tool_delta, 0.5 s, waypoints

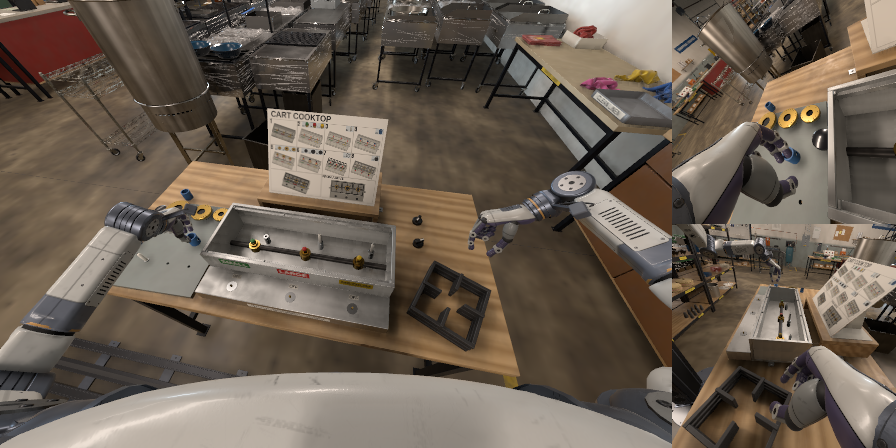R 389 512 317, -23 87 -44, -89 0 46, 17, tips 15 24 124, 15 70 125, 6 43 74, -10 40 66, -21 39 59. L -466 572 407, -1 100 2, 41 2 -91, 26, tips 15 -26 124, 24 -67 125, 6 -68 125, -10 -40 66, -21 -39 60. Base. Head 0 52. Camera 1524, 0 79 62, 100 0 0

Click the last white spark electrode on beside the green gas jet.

R500500500500500500499t500500500i500499500m500500500r500500500l500500500 L361452516499500506501t500500500i500500500m500500500r500500500l500500500 B500500500
